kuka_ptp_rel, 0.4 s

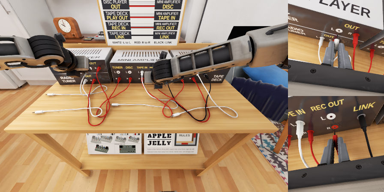R joints 109 21 -119 101 -129 60 96, 576 -63 44, 74 2 -68, 2 -100 0, 10. L joints 115 55 -115 109 -123 58 71, 574 262 107, 74 6 -67, 7 -100 0, 10. Torso joints 221. Base. Head -1 41. Camera 125 -1 342, 75 -1 -66, -2 -100 0

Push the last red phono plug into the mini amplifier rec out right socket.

R: PTP_REL {A1 -0.43, A2 -0.73, A3 0.07, A4 -0.87, A5 0.09, A6 0.95, A7 0.92}
R: GRIP(0.2)
L: PTP_REL {A1 -0.39, A2 0.02, A3 -0.03, A4 -0.43, A5 -0.20, A6 -1.09, A7 -0.96}
L: GRIP(0.0)
